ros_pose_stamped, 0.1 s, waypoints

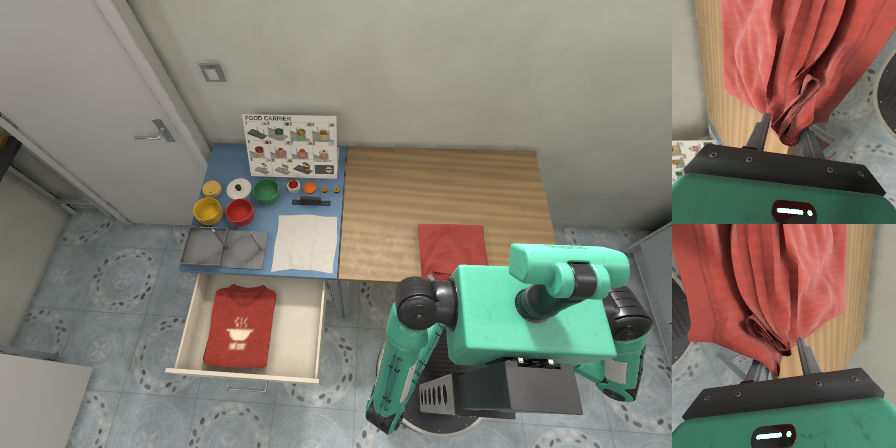R 282 -106 214, 72 1 -70, 70 0 72, 38. L 279 118 213, 73 0 -69, -69 0 -73, 40. Base. Camera -183 401 1625, 45 7 -89, 6 -100 -5
right_pose: {position: {x: 0.2823, y: -0.1059, z: 0.2137}, orientation: {x: 0.651, y: 0.652, z: 0.280, w: 0.270}}
right_gripper: {position: 0.0379}
left_pose: {position: {x: 0.2786, y: 0.1184, z: 0.2133}, orientation: {x: -0.649, y: 0.650, z: -0.278, w: 0.281}}
left_gripper: {position: 0.0402}
base: {forward: 0.0000, left: 0.0000, turn_left: 0.000}

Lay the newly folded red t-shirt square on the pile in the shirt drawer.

right_pose: {position: {x: 0.2792, y: -0.1061, z: 0.2113}, orientation: {x: 0.650, y: 0.653, z: 0.280, w: 0.270}}
right_gripper: {position: 0.0349}
left_pose: {position: {x: 0.2745, y: 0.1182, z: 0.2119}, orientation: {x: -0.648, y: 0.648, z: -0.282, w: 0.284}}
left_gripper: {position: 0.0372}
base: {forward: -0.0001, left: 0.0000, turn_left: 0.000}
